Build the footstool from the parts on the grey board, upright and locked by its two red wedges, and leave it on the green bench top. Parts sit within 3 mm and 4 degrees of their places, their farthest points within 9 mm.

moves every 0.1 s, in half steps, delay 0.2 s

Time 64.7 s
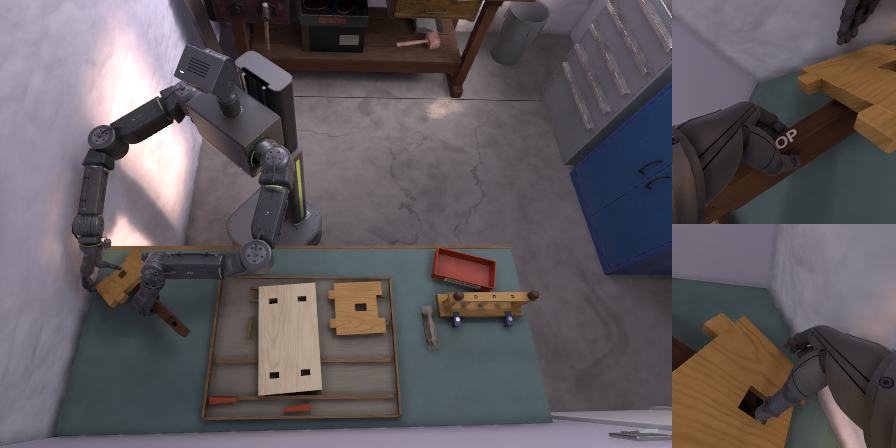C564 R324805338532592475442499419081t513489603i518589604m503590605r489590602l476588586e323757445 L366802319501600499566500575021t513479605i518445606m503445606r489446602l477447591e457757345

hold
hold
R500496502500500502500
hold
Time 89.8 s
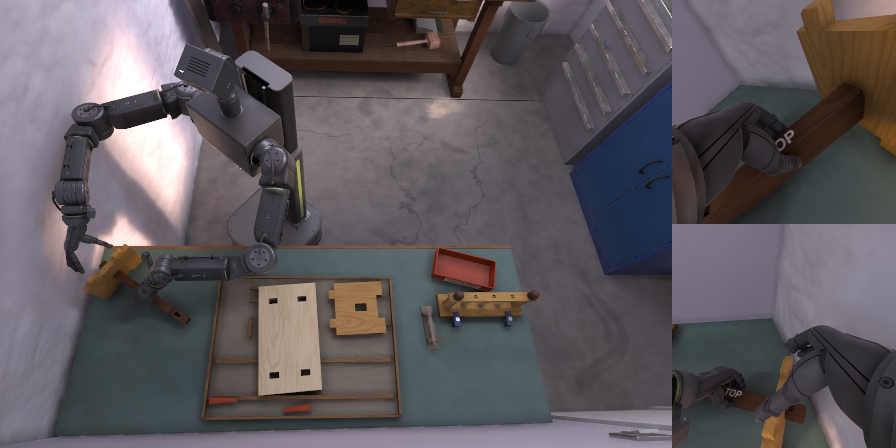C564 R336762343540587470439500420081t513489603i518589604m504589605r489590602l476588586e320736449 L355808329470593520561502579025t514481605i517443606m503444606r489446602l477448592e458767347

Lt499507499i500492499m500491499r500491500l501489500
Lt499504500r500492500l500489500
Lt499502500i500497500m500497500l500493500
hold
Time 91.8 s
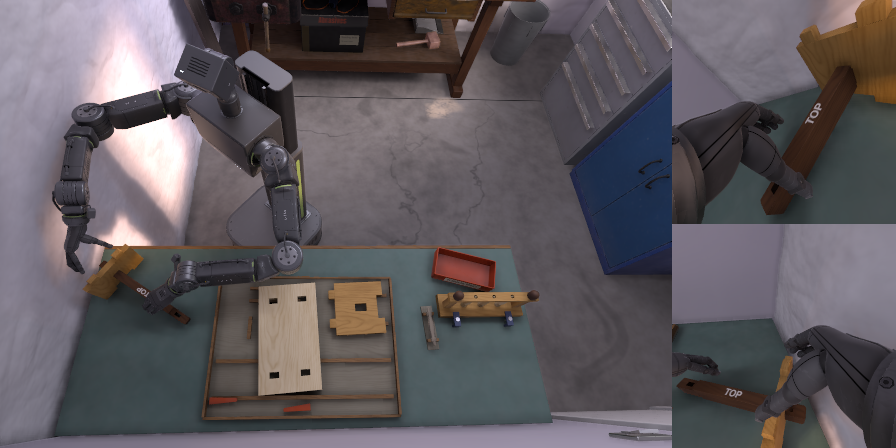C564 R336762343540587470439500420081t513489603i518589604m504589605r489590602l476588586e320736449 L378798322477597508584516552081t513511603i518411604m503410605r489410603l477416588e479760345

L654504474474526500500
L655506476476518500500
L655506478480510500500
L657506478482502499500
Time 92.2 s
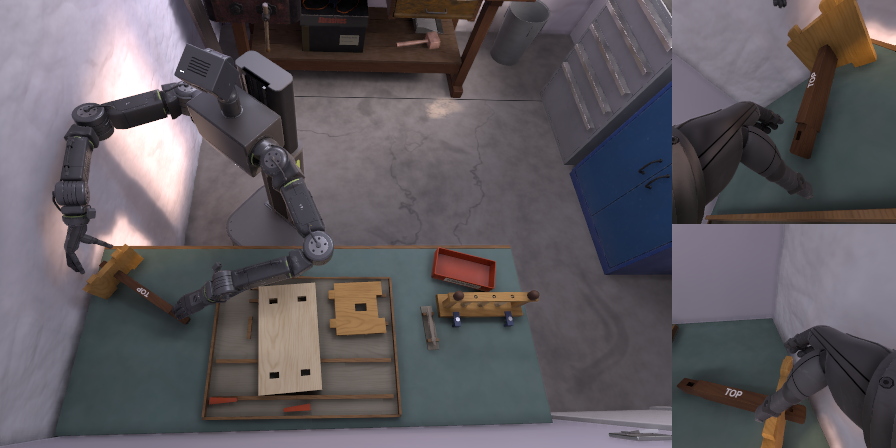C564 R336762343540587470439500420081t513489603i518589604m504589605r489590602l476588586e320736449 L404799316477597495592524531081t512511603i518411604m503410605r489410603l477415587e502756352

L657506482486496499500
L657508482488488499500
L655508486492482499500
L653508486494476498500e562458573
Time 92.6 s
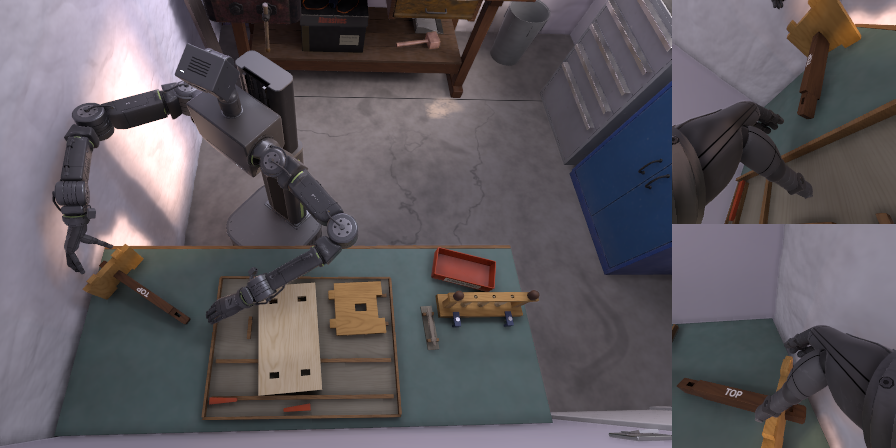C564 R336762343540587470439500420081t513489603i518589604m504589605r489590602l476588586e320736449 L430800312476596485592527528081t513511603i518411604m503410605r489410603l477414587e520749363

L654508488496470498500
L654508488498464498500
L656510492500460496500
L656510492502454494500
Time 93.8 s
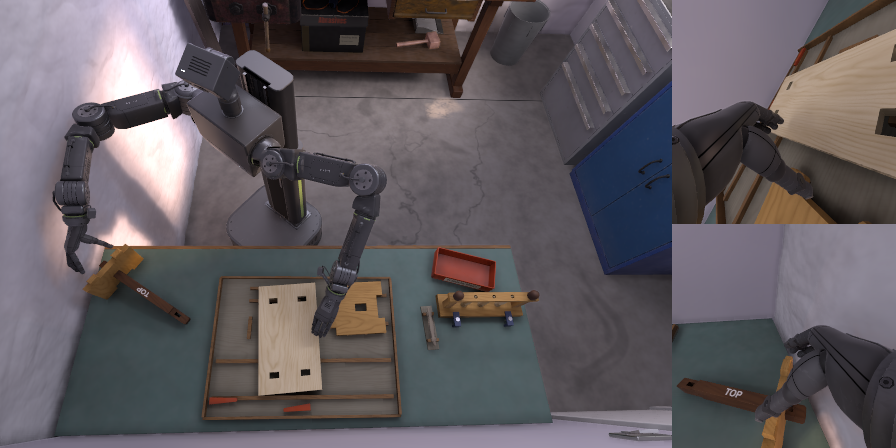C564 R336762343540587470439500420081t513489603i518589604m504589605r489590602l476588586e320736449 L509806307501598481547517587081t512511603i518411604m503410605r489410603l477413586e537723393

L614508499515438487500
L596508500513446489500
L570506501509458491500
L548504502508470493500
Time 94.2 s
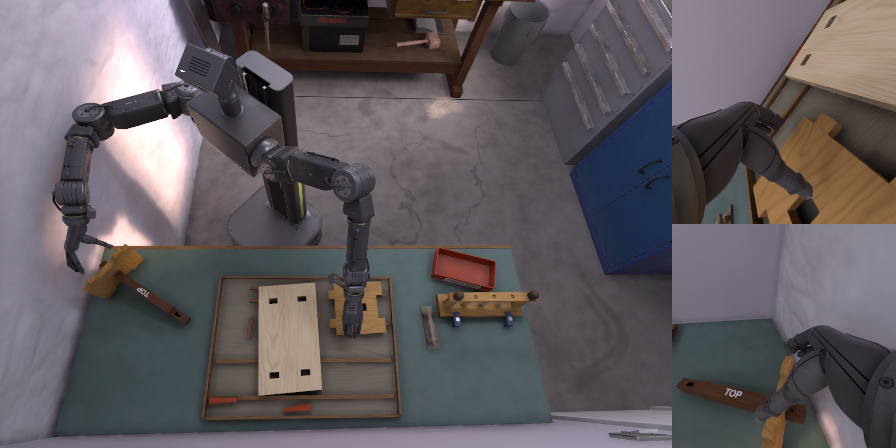C564 R336762343540587470439500420081t513489603i518589604m504589605r489590602l476588586e320736449 L531807307514599492511506599081t512511603i518411604m503410605r489410603l477413586e525709382

L526502502
L512500503
L502500504500498498500
hold
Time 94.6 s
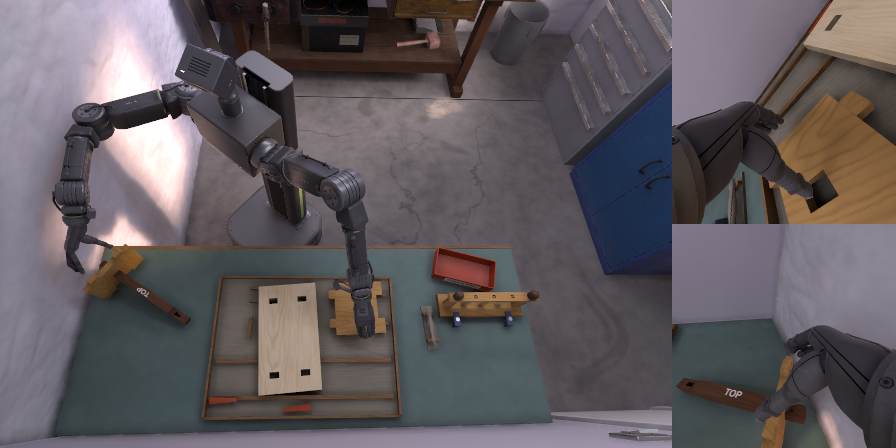C564 R336762343540587470439500420081t513489603i518589604m504589605r489590602l476588586e320736449 L539808307518598499495502600081t512511603i518411604m503410605r489410603l477413586e517707375

hold
hold
L500502502e493504490
L502510502e493508487
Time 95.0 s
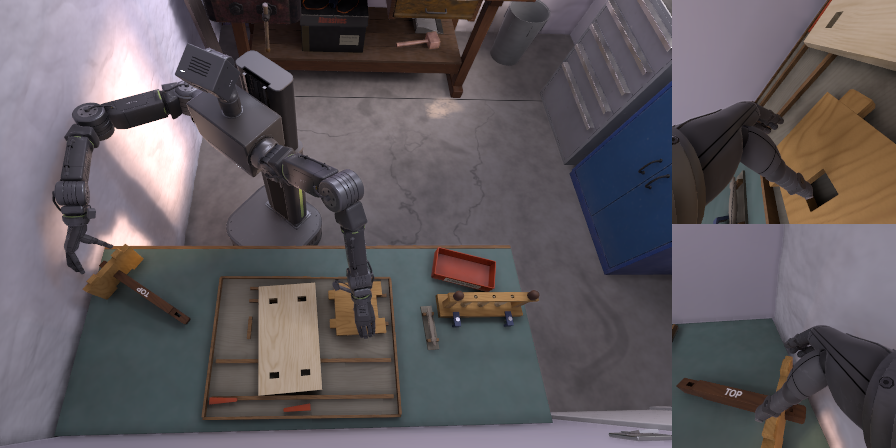C564 R336762343540587470439500420081t513489603i518589604m504589605r489590602l476588586e320736449 L539808307518598499494502600081t512511603i518411604m503410605r489410603l477413586e516707374

L500520502e492514481
L500530504e494522478
L500534504
L500534502
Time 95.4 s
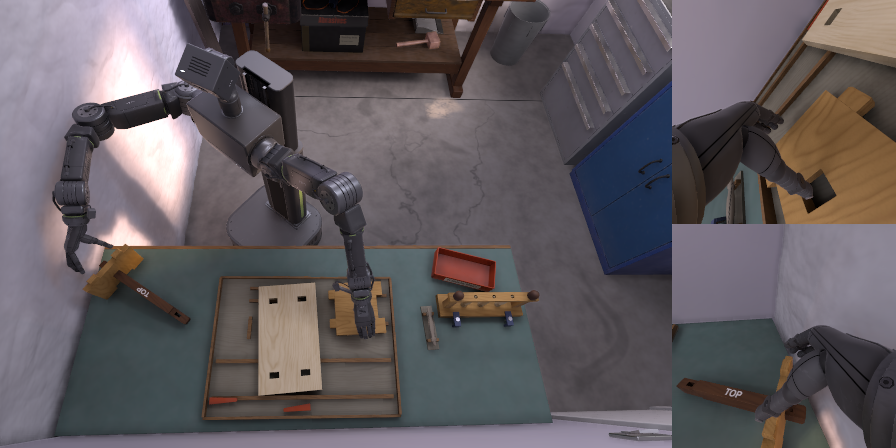C564 R336762343540587470439500420081t513489603i518589604m504589605r489590602l476588586e320736449 L539811307518598499494502600081t512511603i518411604m503410605r489410603l477413586e515708372

L500524502
L500516504
L500508504
hold
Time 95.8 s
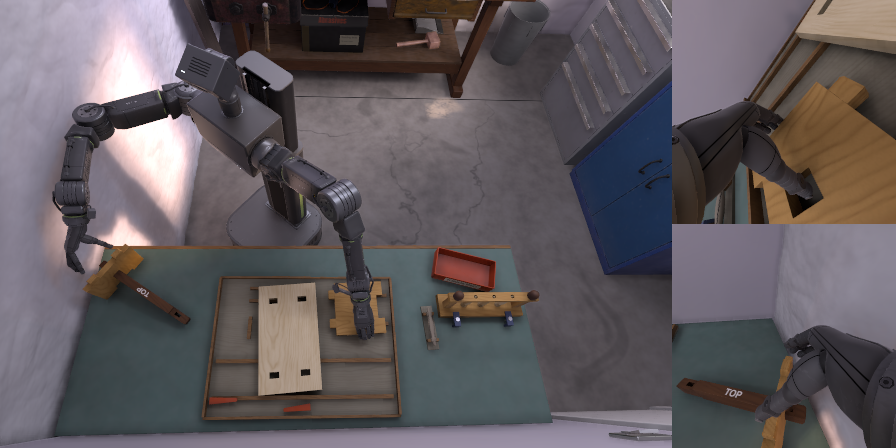C564 R336762343540587470439500420081t513489603i518589604m504589605r489590602l476588586e320736449 L539816307518598499494502600081t512511603i518411604m503410605r489410603l477413586e515712369

hold
Lt500492502m500503500r500503500l500503501
Lt500490502m500508500r500508500l500507504
Lt500491501m500512500r500511500
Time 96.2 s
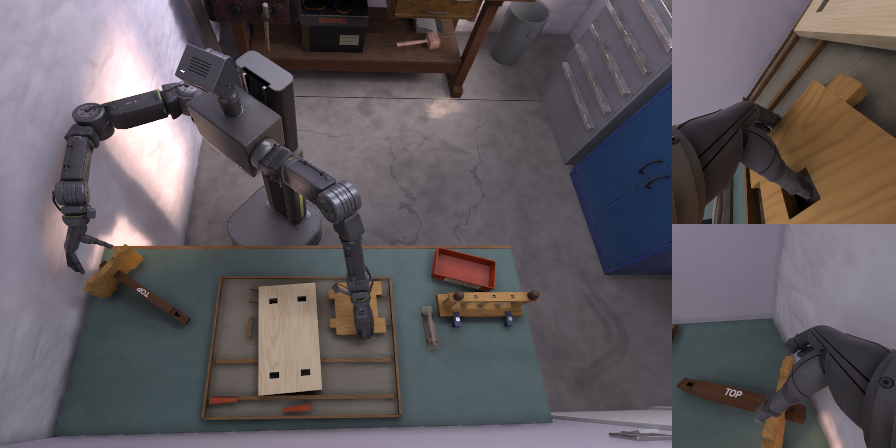C564 R336762343540587470439500420081t513489603i518589604m504589605r489590602l476588586e320736449 L539817307518598499494502600081t512511603i518411604m503410605r489410603l477413586e515713369

Lt500498500m500506500r500506500l499502501
Lt500487502i500508502m501500500r501500500l500498499
Lt501471501i500514503m500502500r501502500
Lt501461498i500518503m500506500r500503500
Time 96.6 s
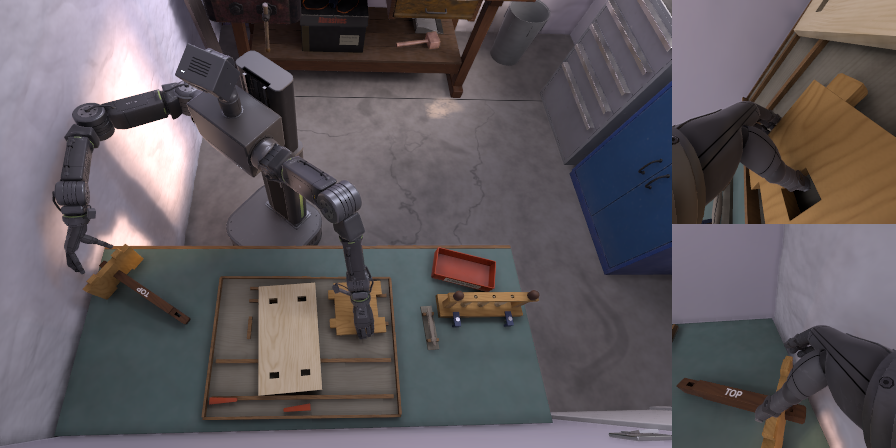C564 R336762343540587470439500420081t513489603i518589604m504589605r489590602l476588586e320736449 L539817307518598499494502600078t513505604i518411604m503418605r489418602l477419590e515713369

Lm500509501r500505501
Lt501463496i499518503m500512500r500507501l500502501
hold
Lr500507501
Lt501464496
hold
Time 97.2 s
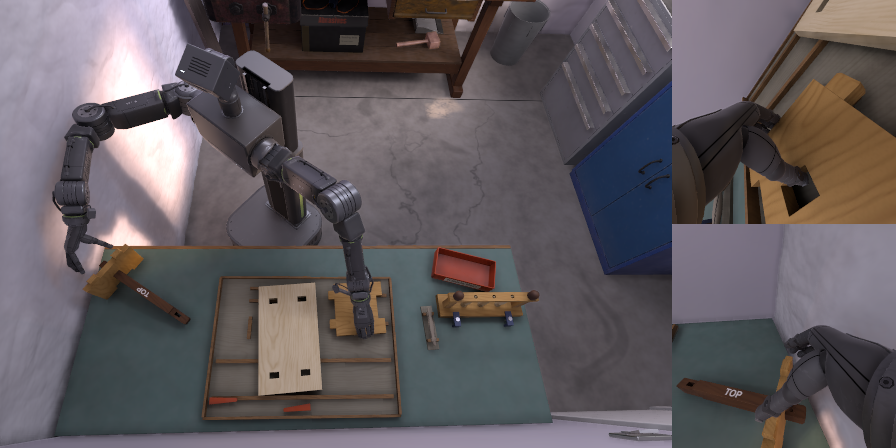C564 R336762343540587470439500420081t513489603i518589604m504589605r489590602l476588586e320736449 L539817307518598499494502600072t513500605i517414605m503416605r489416602l477419589e515713369

R500500502t500510501i500495501m500495500r500494500l500496502 L500496502
R504502500500500502500t500516501i500489501m500489500r500489500l500492504 L500492502
R508504497502500502500t500515501i500487501m500488500r500488500l500492504 L494484500500500502500
R514508495502498504500t500512500i500488500m500488500r500488500l500494503 L486472499502500506500
R517510491502498506500t500505500i500489500m500488500r500488500l501493503 L470460496503502514500
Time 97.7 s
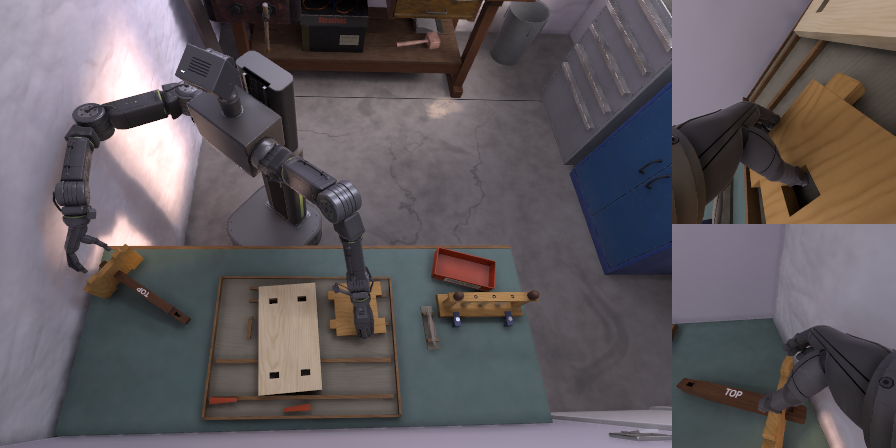C564 R336762342539587470439500420067t513501605i517581606m504582605r489582602l476582589e320736449 L539817307518598499494502600072t513500605i517414605m503416605r489416602l477419589e515713369

R523514488505498508500t500505500i500496500m500495500r500495500l501490502 L447448490506506524500
R527518486505498508500i500496500m500495500r500495500l500496501 L423440484509510535500
R529520486505496508500t500507500m500499500l500496500 L398438478514512547500
R529520484505496508500t500501500m500498500r500498500l500500499 L378438475514514553500e560544545
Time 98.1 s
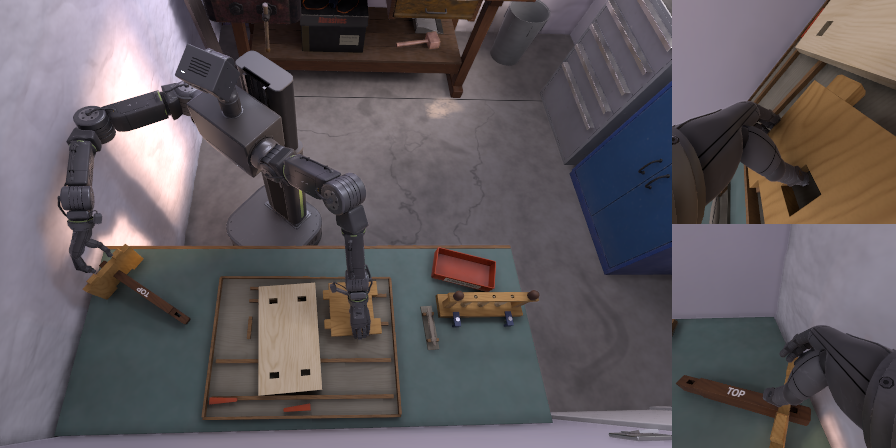C564 R339765340537589472440500420048t513510605i517570606m504570605r489571602l477572592e322736446 L533811306509600501496499600072t513500605i517414605m503416605r489416602l477419589e518710374

R527520484505496508500t500505500i500497500m500498500l500498500 L366440474514516557500t499465496i500518503e542550521
R527522484505498508500t500498500i500499500m500499500 L359440473514516557500e530558502
R525522486505498510500 L357438473514516557500e523566492
R527522486507498510500i500501500 L358438475512516555500e512566479
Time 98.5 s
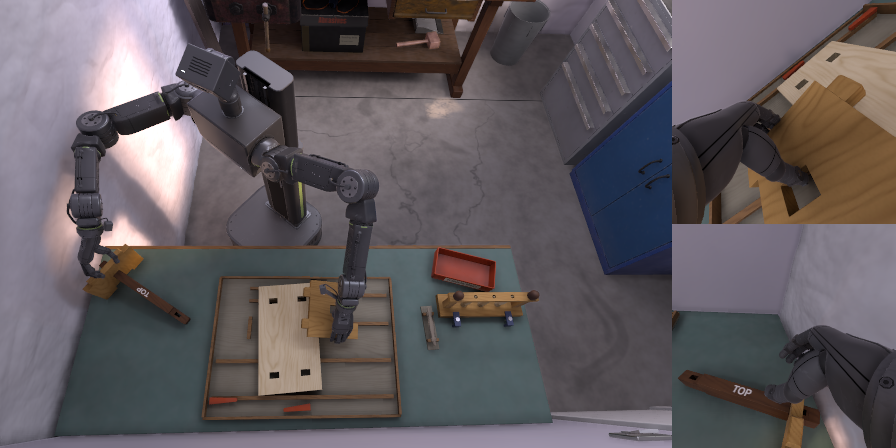C564 R344768337533591476442500418041t513514605i517567606m504568606r489568602l477571592e325736441 L512801302480598509505492599072t512500605i517414605m503416605r489416602l477419589e528715383

R529522486507496510500 L358438477512516553500
R527522486507496510500 L358438479512516551500
R525524486505496510500 L356438479512514549500t503464496
R523526488505496510500 L356438481512514549500
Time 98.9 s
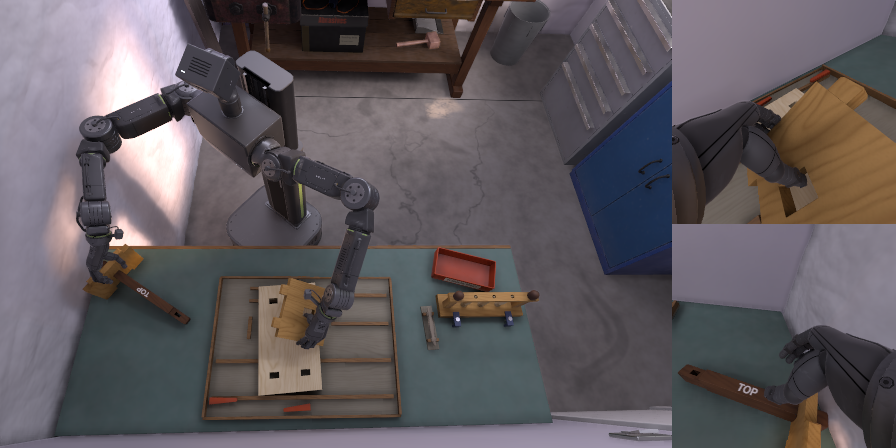C564 R349772334529594480444500417043t513512605i517567606m504568606r489568602l477570592e328737437 L488792297453586519518488598072t510500605i517415605m503416605r489416602l477419589e531724380

R523526488505496510500e528500470 L356438481512514547500
R525526488507496510500 L356438483510514547500t505464496i500517503
R523526488507496510500 L356438483510514545500
R523528488507496510500 L356440483509512543500
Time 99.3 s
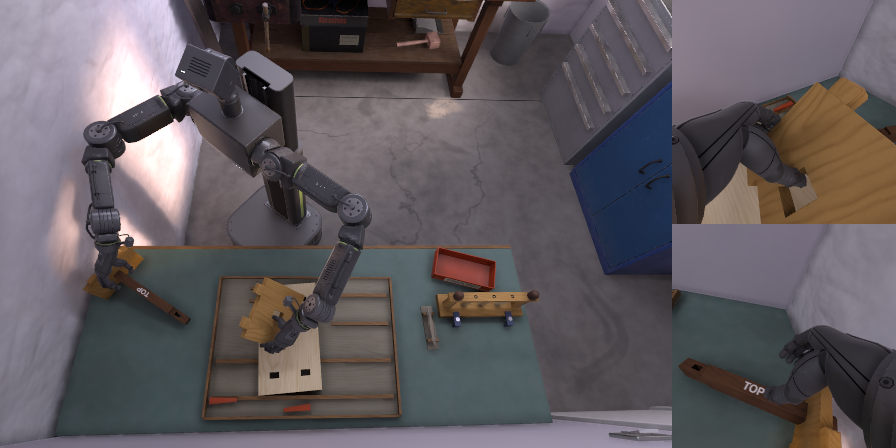C564 R352777331524596484446499416044t513511605i517567606m504568606r489568602l477570592e332737432 L463781294434569530530488595072t510500605i517415605m503416605r489416602l477419589e528735373

R521530488507496510500 L354440483509512541500
R519530490505496512500 L354444485509512537500
R519530490505496512500 L353450487509512537500
R519532492507496511500 L355468491509510533500t505464496
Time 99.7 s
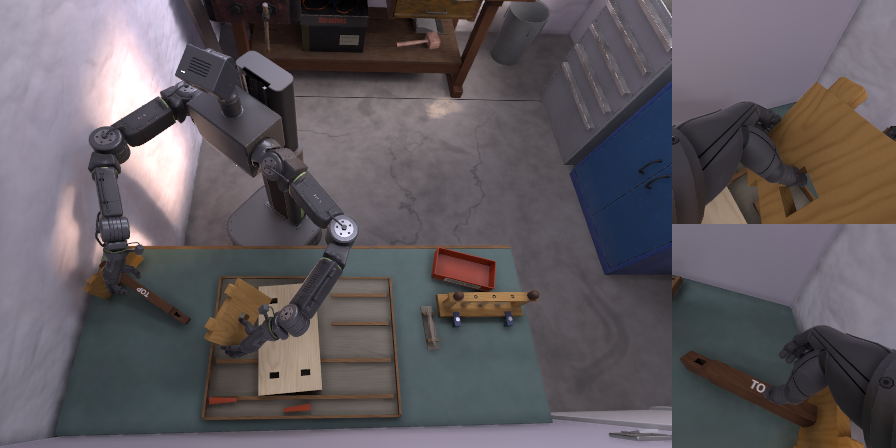C564 R356782329519598489448500415044t513511605i517567606m504568606r489568602l477570592e337738428 L438771290422549539540492591072t511500605i518414605m503416605r489416602l477419589e519751363

R517534493507496511500 L359492495508510531500
R515534493507496511500 L372528500506508528500
R513534493507496511500 L384564507506506524500
R514534495507496511500 L401596514504504520500t506464496i499517503
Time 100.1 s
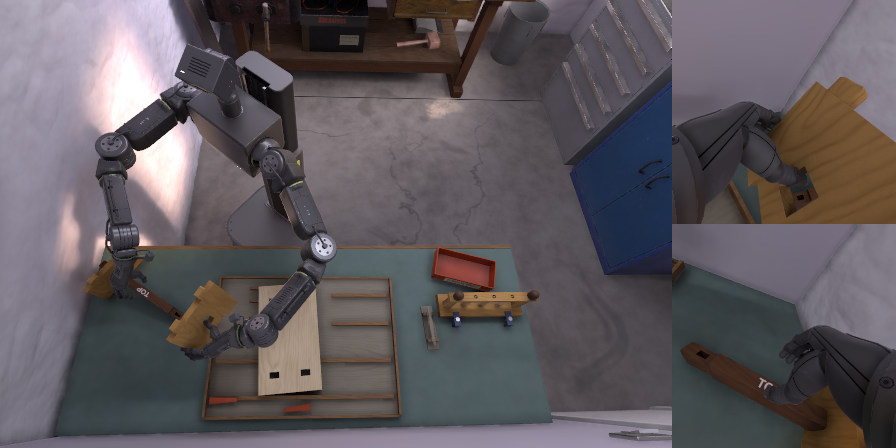C564 R359788327512599493450500414044t513511605i517567606m504568606r489568602l477570592e342740424 L414767288417532546547496588072t511500605i518414605m503416605r489416602l477419589e502764353

R514534497507496511500e530534480 L417620519503502514500e442552503
R510532497507496511500e529540482 L435628521501500510500e431572513
R508530499507496510500e527538484 L451622520500500506500e433566519
R506524500505498508500e523528488 L463602519502500506500e437560521
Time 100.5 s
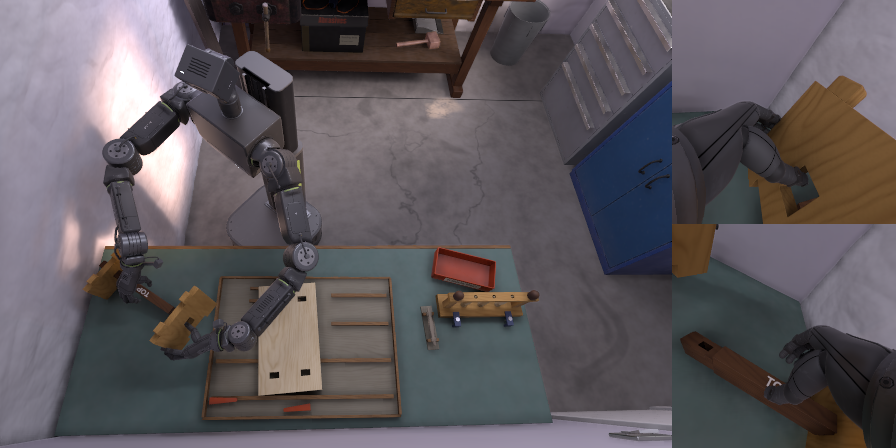C564 R361794325506600497452500412044t513511605i517567606m504568606r489568602l477570592e347743421 L397782290416521549550500586072t512500605i517414605m503416605r489416602l477419589e487775352

R504518502502498506500 L475576516e453536514
R502510502 L485546511
R502504504
hold
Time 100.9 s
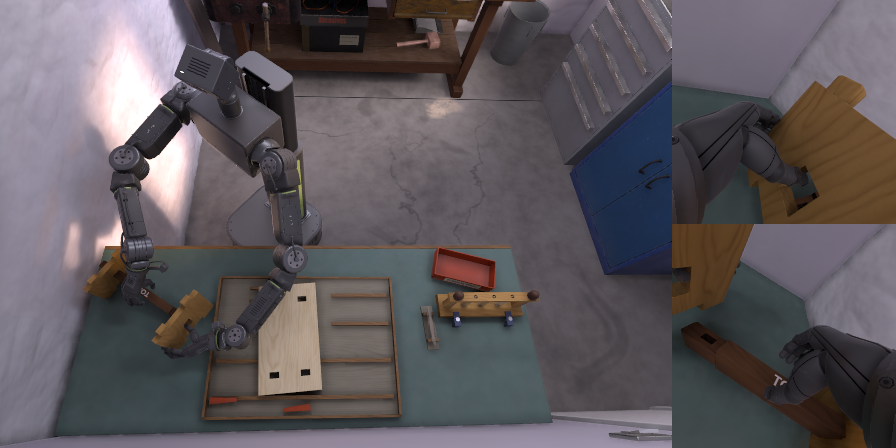C564 R362799325501600500453501412044t513511605i517567606m504568606r489568602l477570592e350748419 L391799292415518550551501586072t513500605i517414605m503416605r489416602l477419589e478785355

hold
hold
L500496504
hold
hold
R498496506
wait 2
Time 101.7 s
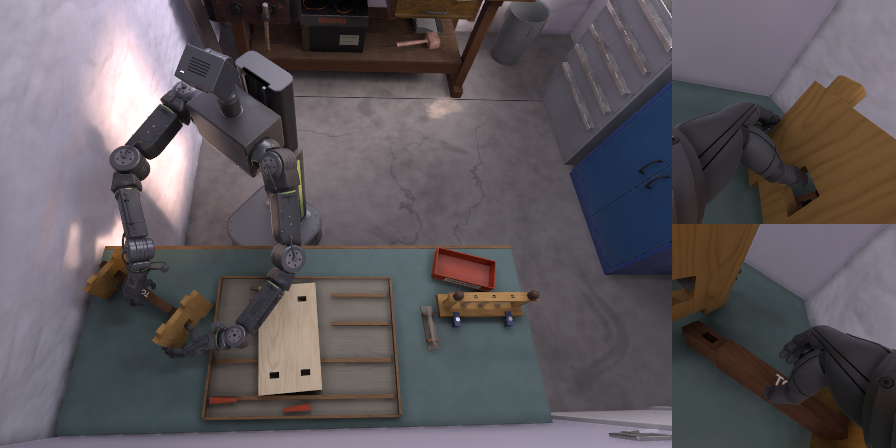C564 R362799325501600500453501412044t513511605i517567606m504568606r489568602l477570592e350748419 L390801293415518549550501586072t513500605i517414605m503416605r489416602l477419589e477786355

R500498504
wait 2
R500504504 L500500504502500500500
R500508504 L498504504502500502500
R500518504 L498508504504498504500
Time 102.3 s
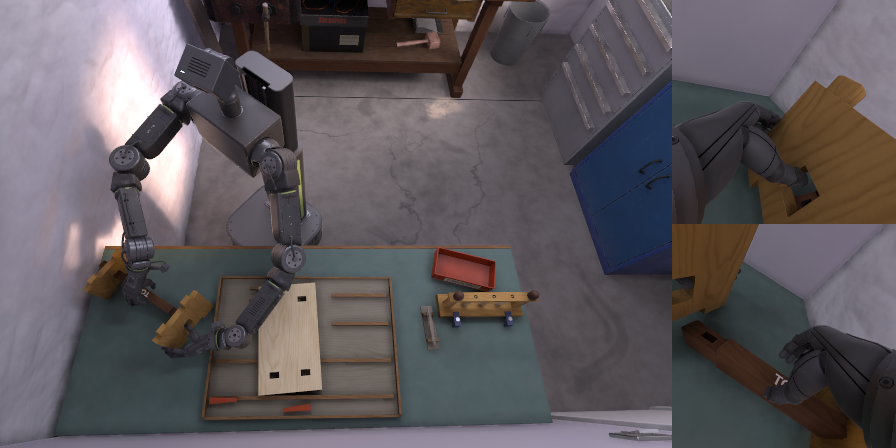C564 R362799325501600500453501412044t513511605i517567606m504568606r489568602l477570592e350748419 L390801293415518549550501586072t513500605i517414605m503416605r489416602l477419589e477786355

R500524504 L498510506502498504500t503473499i500513503m501509500r500506501
R498532504 L498510506t501491501i500504501m500503500r500502500
R498536504 L498508506500500502500t500501500i500501500m500499500r500499500
R500534504 Lt501501500i500499500l500499499
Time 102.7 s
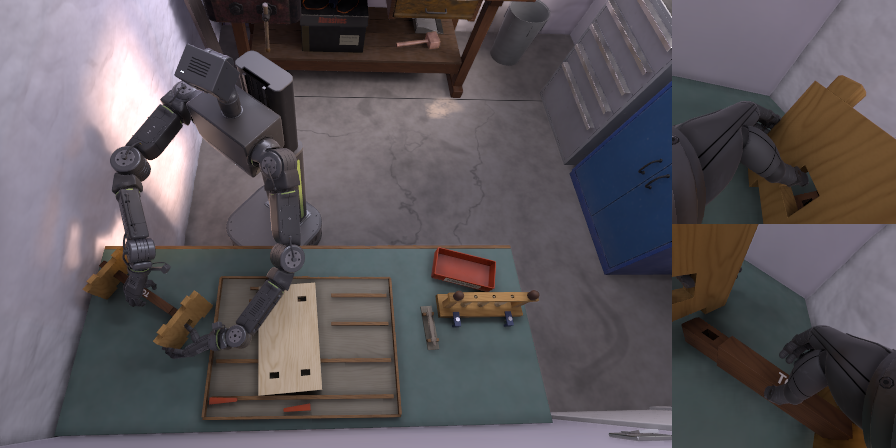C564 R362802325501600500453501412044t513511605i517567606m504568606r489568602l477570592e350750419 L390803293414516549550501587073t512500605i517413605m503416605r489416602l477419589e476787356

R500528504 L500500504t501501500m500498500r500498500l500498499
R500520504 Lt501501500i500498499m500497500r500497500l500497499
R500512504 Lt501505499m500496500r500496500l500495498
Lt500506499l500495497
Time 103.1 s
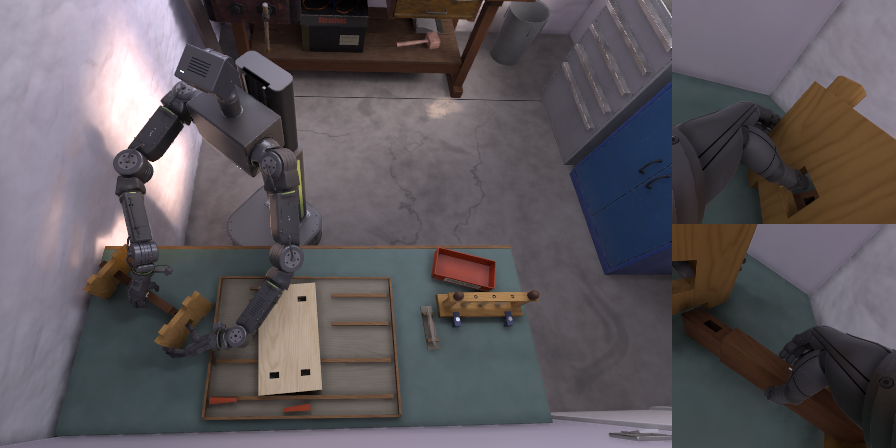C564 R362808325501600500453501412044t513511605i517567606m504568606r489568602l477570592e351753419 L390804293414515549550501587078t512503604i517411604m503415605r489415602l477419589e475788356

Lr500498500
Ll499498499
Lt500501500i500500501
Lm501499500
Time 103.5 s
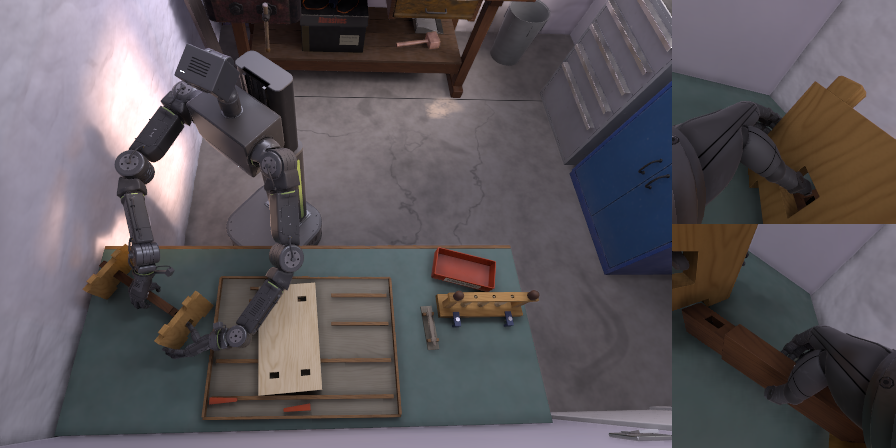C564 R362810325501600500453501412044t513511605i517567606m504568606r489568602l477570592e351754419 L390804293414515549550501587081t512509603i517410604m503411605r489411602l477413586e475788356

hold
hold
Lr501500500
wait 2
Rt500506500i500494500m500494500r500494500l500495500
Rt500511500i500489500m500488500r500489500l500490500
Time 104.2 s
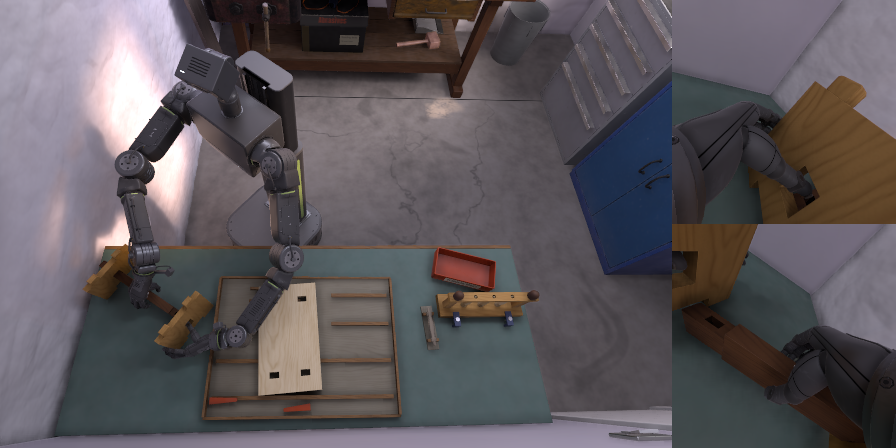C564 R362809325501600500453501412044t513511605i517567606m504568606r489568602l477570592e351754419 L390804293414515549550501587081t512510603i517411604m504410605r490410602l476412586e475788356

Rt500512500i500488500m500488500r500488500l500489500
Rt500511500i500491500m500489500r500489500l500490500
Rt500504500i500499500r500494500l500496500
Rt500503499i500497499m500499499r500494500l500494500
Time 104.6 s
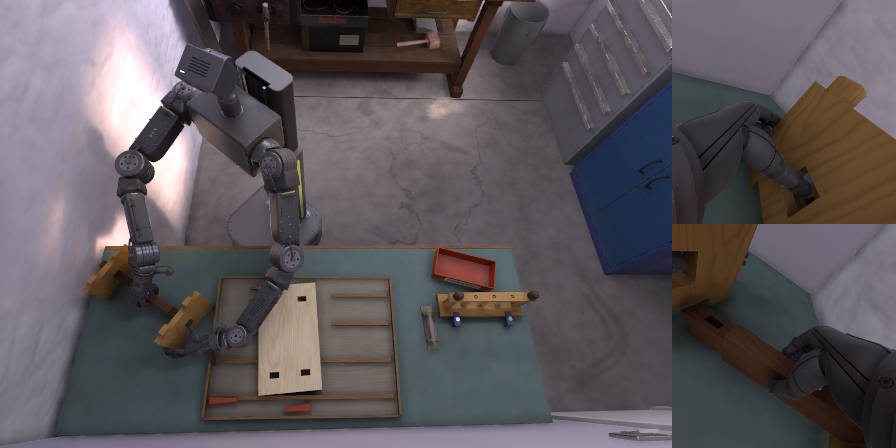C564 R362809325501600500453501412024t513521605i517557606m504557606r489557602l477560592e351754419 L390804293414515549550501587081t512510603i517411604m504410605r490410602l476412586e475788356

Rt501511497i500494498m500498498r500498499
Rt501518494i500491497m500497497r500497499
hold
Rt501518495i500491498m500495499l501497499
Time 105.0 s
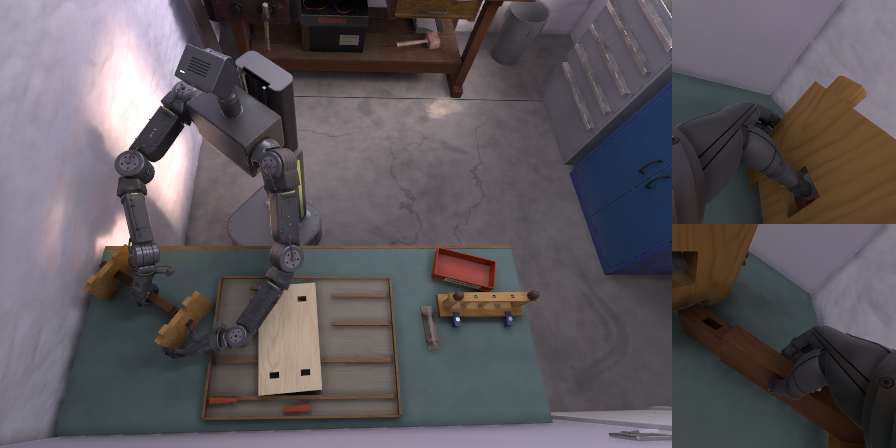C564 R362810325501600500454501411022t513521605i518555605m504555605r489554603l476553592e351754419 L390804293414515549550501587081t512510603i517411604m504410605r490410602l476412586e475788356

R498498504
Rl500498499
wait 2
R498496504 L506496502
R496492506498500496500 L514496497
R492486507495500492500 L523496490
R491478509493500489500 L529498486
R489472511491502485500 L531496488498500496500
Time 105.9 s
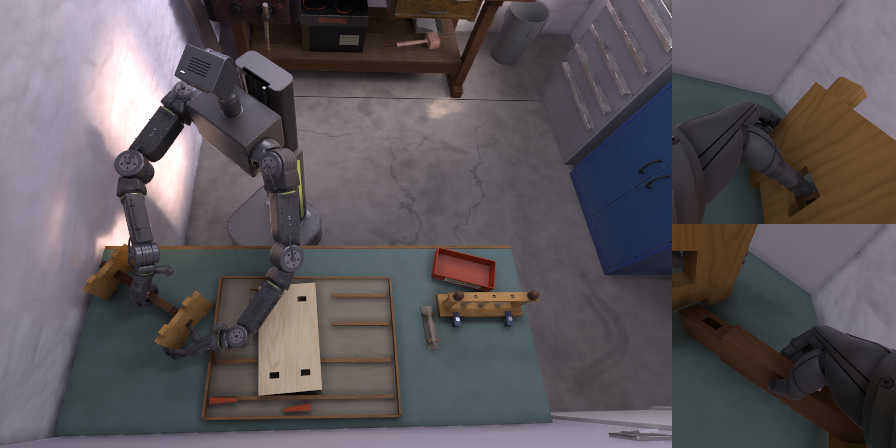C564 R361809325501600500454501411021t513521605i518555606m503555606r489554603l476553592e351754419 L391804293414515549550501587081t512510603i517411604m504410605r490410602l476412586e475788356

R485468513491502483500 L532496496495500490500
R485468513489500483500 L529496510488498479500
R487470511491500483500 L528496524483498467500
R491476509493500487500 L527494536476498456500
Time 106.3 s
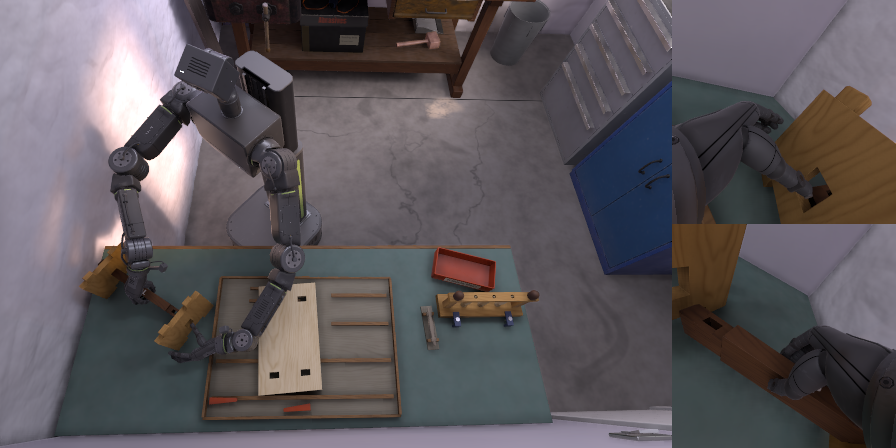C564 R360806326509599496453501412021t513521605i518555606m503555606r489554603l476553592e345754422 L396804290415517549550501587081t512510603i517411604m504410605r490410602l476412586e476786355

R494482506495500490500 L526494544472498450500
R496488506 L520494547472500452500e578436494
Rr501497499l501499500 L513496543477500460500
L507496534484500473500
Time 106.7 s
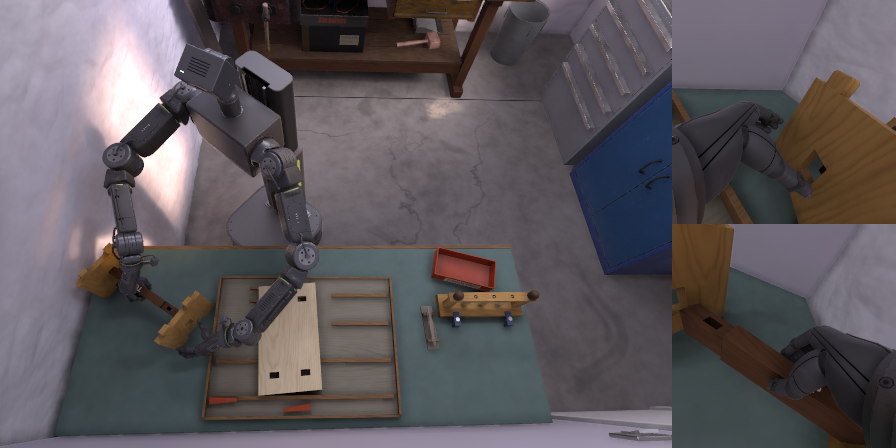C564 R358802327518598491454500411021t513521605i518555606m503555606r489554603l476553592e341754425 L401804294421541544549500587081t512510603i517411604m504410605r490410602l476412586e490781356

L502496522491500485500
L499496512495500492500
hold
hold
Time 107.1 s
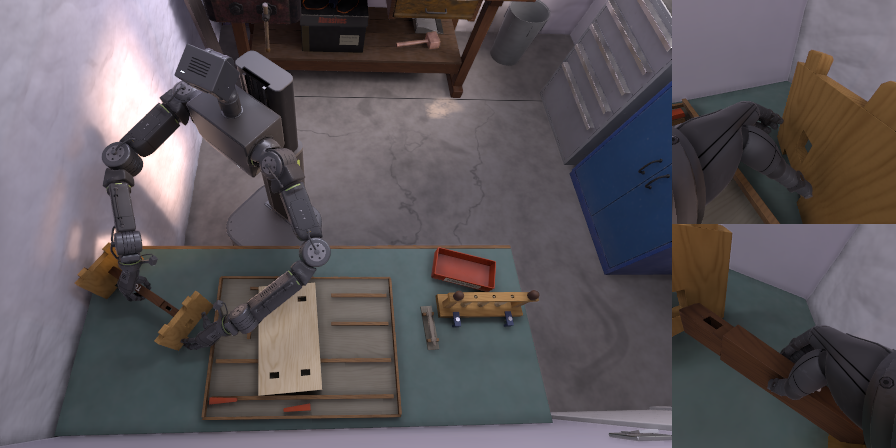C564 R358802327518598491454500411021t513521605i518555606m503555606r490554603l477553592e340754426 L403805300430560538548500588081t512510603i517411604m504410605r490410602l476412586e499773355

hold
R504496502500502500500
R508496499
R516496495
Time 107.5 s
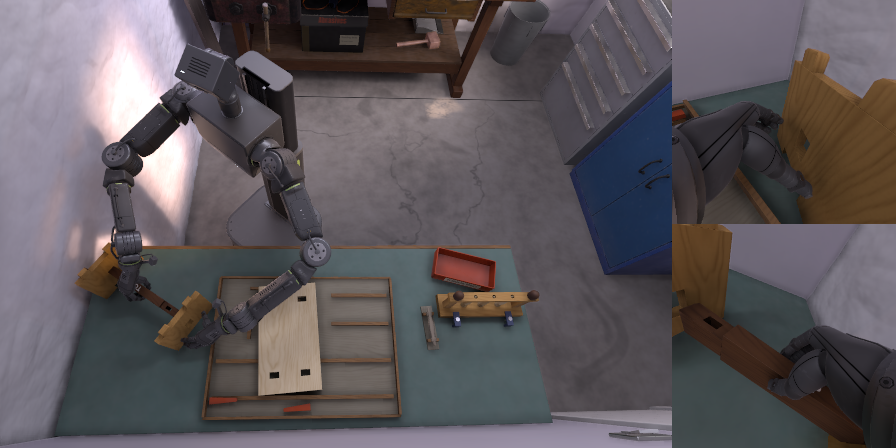C564 R358802327518598491454500411021t513521605i518555606m503555606r490554603l477553592e340754426 L402805300431562538548500588081t512510603i517411604m504410605r490410602l476412586e499772355

R519496492500502500500
R519496492500504500500
R516494495
hold
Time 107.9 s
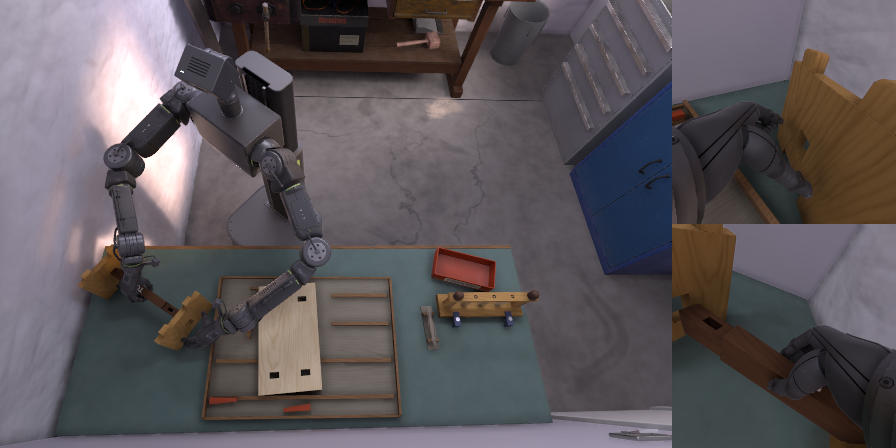C564 R360802326518598491453501412021t513521605i518555606m503555606r490554603l477553592e342754424 L402805300431562538548500588081t512510603i517411604m504410605r490410602l476412586e499772355

R504494502
hold
hold
hold
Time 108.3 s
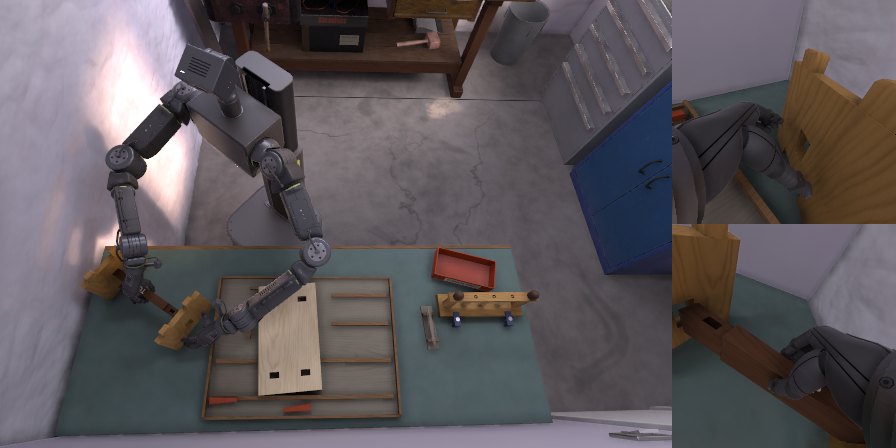C564 R362801325518598491452500412021t513521605i518555606m503555606r490554603l477553592e344754423 L402805300431562538548500588081t512510603i517411604m504410605r490410602l476412586e499772355

R502498502 L496498506
R504498502 L493498509500502500500
R508498499500500498500 L491498509
R512496497 L491498509
R516496495t502519494i499491497
R516496495
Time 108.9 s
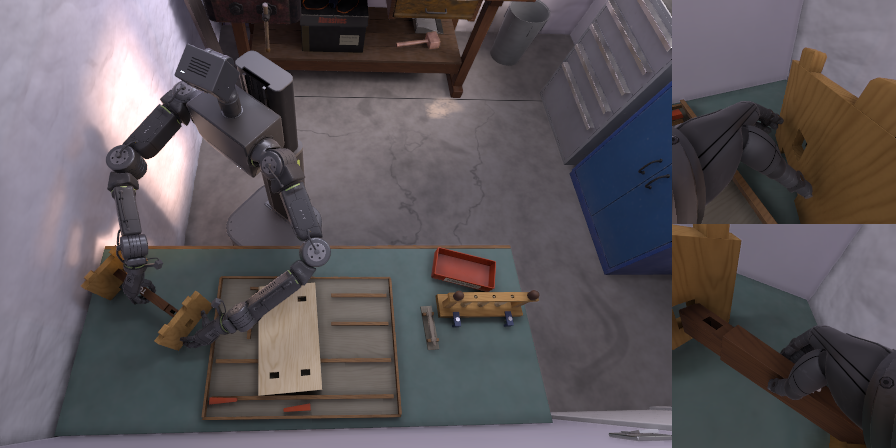C564 R363802325518598491452501412021t513521605i518555606m503555606r490554603l477553592e344754423 L402805301431562539549500587081t512510603i517411604m504410605r490410602l476412586e498772355

R512496497
hold
hold
hold
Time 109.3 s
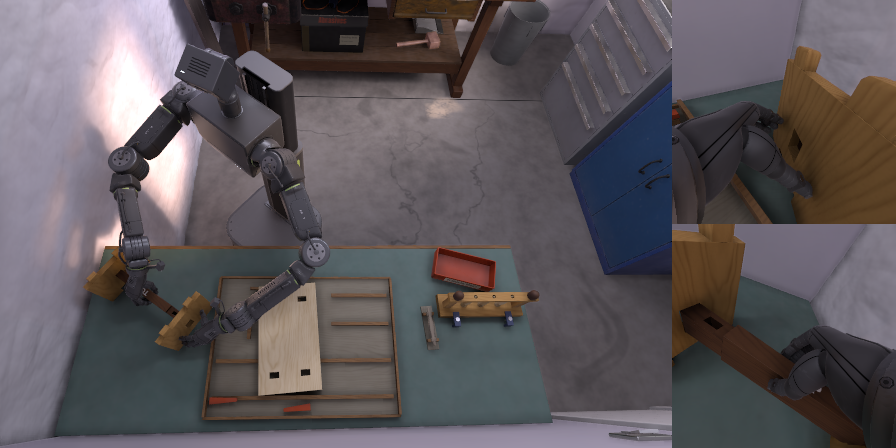C564 R365801323519598491452501412021t513521605i517555605m503555606r490554603l477553592e346754422 L401805301431561539549500587081t512510603i517411604m504410605r490410602l476412586e498772355

Rt502518495l499500500 Lt501501500i501500500
hold
Rt503526490i500488496m500494497r500496498l500499500 Li501501500
R502496502t503528489i500486496m500493497 L500498504t502500500
R506496498t503529489i500485496m501492497 L502498502
R510496493500498500500l501498500 L504498502500498500500
R515498491i499485495 Li501502501
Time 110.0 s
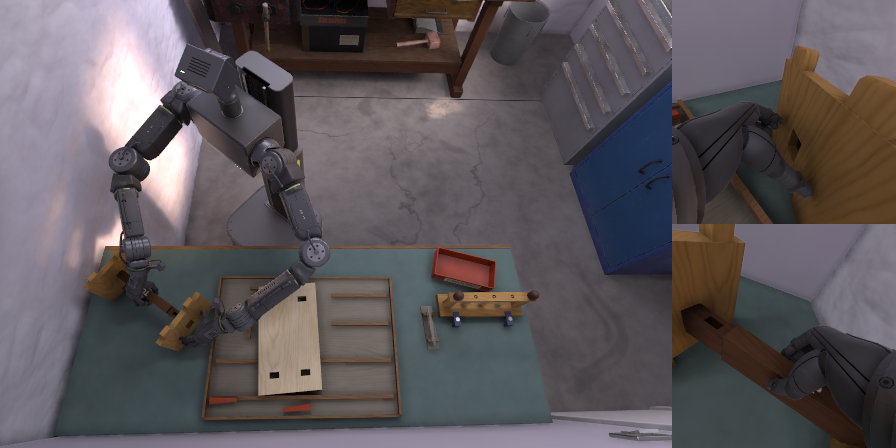C564 R365802323519598491452501412021t513522605i518555605m503554605r489554602l476553592e346754421 L401805301431562539549500587081t512511603i517410604m504410605r490410602l476412586e498772355

R519498488500496498500t503528489i499486495m500493497r500497499
R523498488t503527490i499487496m500494498
R525498486t503526491i500488496 L498498504i502504501
R525498488r501498499 Li502505501
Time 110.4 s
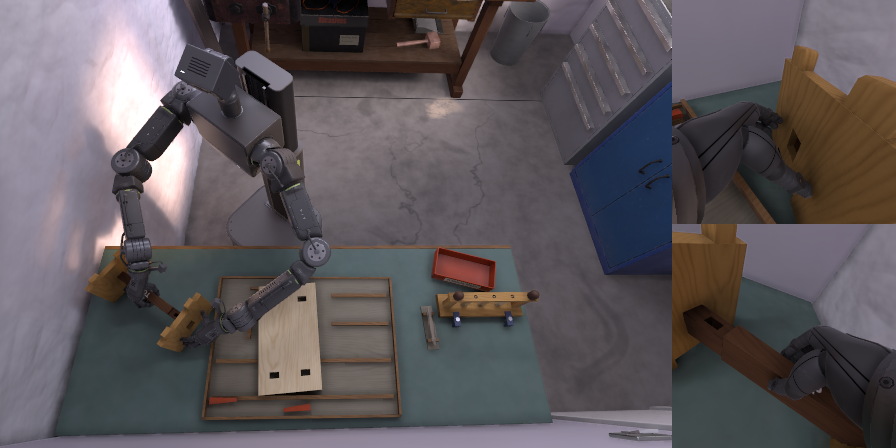C564 R367801322519598491453501412020t513521605i517554606m504554605r489553602l476552592e349754420 L402805301431561538548500588081t512510603i517410604m504410605r490410602l476412586e499772355

R521498490t503525491 Lt503501500i502506502
R516498495 Lt503500500i502508503
Li502508503
Lt504499500i501509502
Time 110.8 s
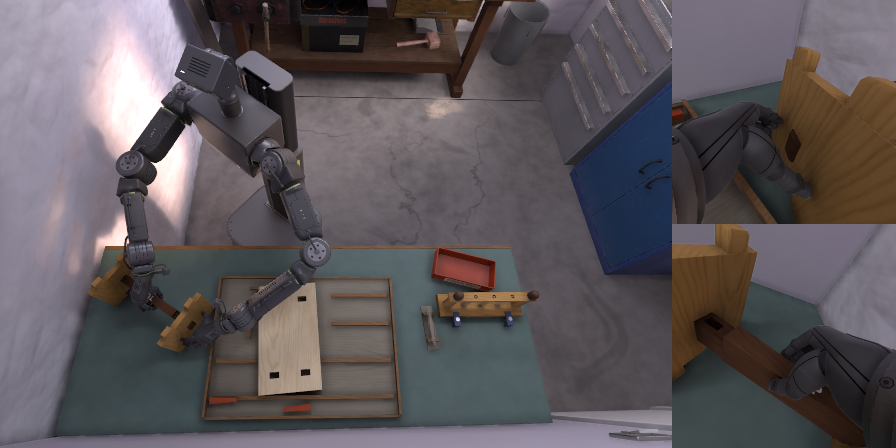C564 R370801319520598491453501412021t512521605i517554606m504554605r490553602l476552592e353754418 L402805300431561538548500588081t511511603i517411604m504410605r490410602l476412586e499772355

hold
hold
Lt504498501i501505501
Ri499489496m500495498r500499500 Lt504497501
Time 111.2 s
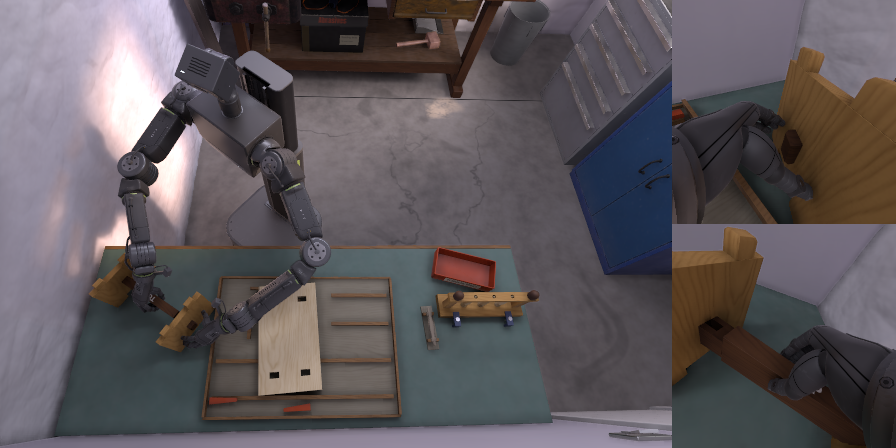C564 R371801318520598491454501411021t512521605i517554606m504554605r490554602l477552592e354754417 L402805301431561538548500588081t512512602i518417606m504410605r490410602l476412586e499772355

Lt504496501i501505501
hold
Lt503496501i501505501
R502500502t502513497i500494499m500497499l500499500 Lt503496501i501505501
Rt500499500i500499500m500499500r500499500l500499500 L498498504
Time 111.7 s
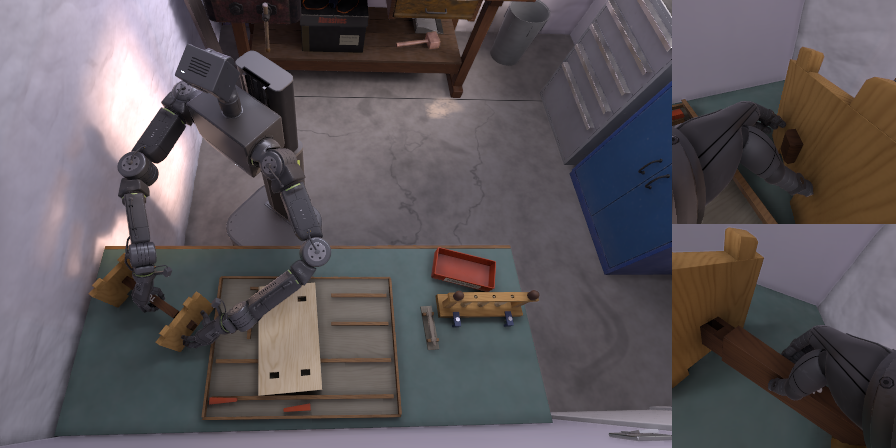C564 R371801318520598491454501411021t512521605i516555605m503554605r490554602l476552592e354754417 L402805301431561538548500588081t514509603i518418606m504410605r490410602l476412586e499772355

R500498504i500501500m500501500r500501500l500501500 Lt502498500
Rt500499500i500502500m500502500r500502500l500502500 Li501504501
Rt501499500i500502500m500503500r500503500l500503500 L500498504
Rt501498500i500503500m500503500r500504500l501504500 Lt501499500
